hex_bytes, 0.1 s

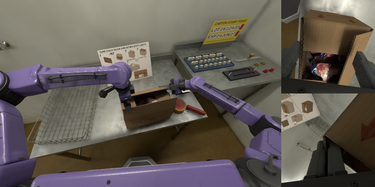R 138 561 460, -85 46 26, 19 73 -66, 8. L -73 481 301, 2 100 6, -26 -6 96, 94. Base. Head -4 54. Camera 734, 0 81 59, 100 0 0

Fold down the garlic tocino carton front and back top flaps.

800800800800800800FFF8048268628638007FD1B4800800800800800
